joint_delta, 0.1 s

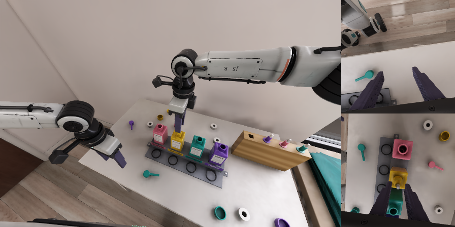R joints 103 11 -101 86 -77 82 -1, 458 -1 209, 0 0 -100, 96 -28 0, 32. L joints 109 63 -123 134 84 -72 53, 321 251 128, 0 0 -100, 28 96 0, 72. Torso joints 395. Base. Camera 151 8 586, 71 7 -71, 10 -100 0

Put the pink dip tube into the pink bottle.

R531545512528523525484500 L500499500500500500501500 B500500500
